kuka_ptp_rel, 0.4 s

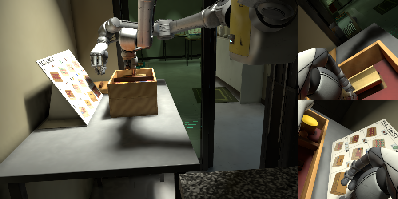R joints 59 55 -47 85 101 -64 -37, 724 -239 153, 3 9 -100, 34 93 9, 19, tips 16 33 134, 26 68 136, 7 68 135, -11 43 71. L joints 117 12 -123 95 104 4 17, 565 -223 127, 0 -10 -99, -13 99 -10, 0, tips 17 -39 135, 18 -54 135, 7 -49 67, -11 -47 60. Torso joints 707. Base. Camera 489 986 372, 0 -95 -30, -100 1 -5

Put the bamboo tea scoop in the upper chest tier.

R: PTP_REL {A1 0.10, A2 0.02, A3 0.00, A4 0.02, A5 0.01, A6 -0.06, A7 0.09}
L: PTP_REL {A1 0.44, A2 -2.04, A3 -2.76, A4 -0.87, A5 -1.64, A6 2.36, A7 3.23}
SET_torso({t1 -1.1})
